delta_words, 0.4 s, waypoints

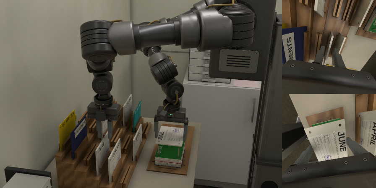R 120 715 1289, 0 100 0, -98 0 21, 104. L -135 655 1191, 0 100 0, 98 0 -20, 28. Base. Camera 830, 0 38 92, 100 0 0

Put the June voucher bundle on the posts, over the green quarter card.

R down 11 near 1 tipaway 0 close 10 L left 1 down 13 tipaway 0 B500500500
